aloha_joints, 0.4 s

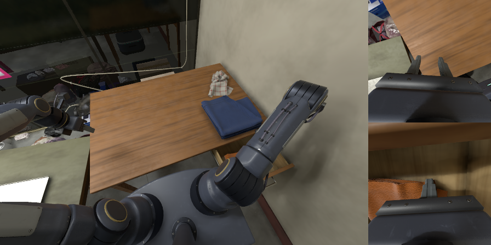R joints 55 51 -26 106 -91 -27 23, 223 -531 662, 26 1 -97, 6 -100 0, 0. L joints 28 13 18 106 -20 47 -28, 452 307 981, 23 -11 -97, -45 -90 0, 45. Torso joints 504. Base. Head -17 57. Camera 38 -21 1504, 51 -16 -84, -30 -96 0
[0.490, 0.233, 0.318, 1.853, -0.347, 0.817, -0.486, 0.41, 0.957, 0.892, -0.448, 1.852, -1.581, -0.464, 0.402, 0.00, 0.504, 0.000, 0.000, 0.000, -0.300, 1.001]

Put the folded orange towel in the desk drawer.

[0.490, 0.233, 0.318, 1.853, -0.347, 0.817, -0.486, 0.41, 0.961, 0.901, -0.465, 1.817, -1.630, -0.482, 0.454, 0.00, 0.504, 0.000, 0.000, 0.000, -0.300, 1.001]
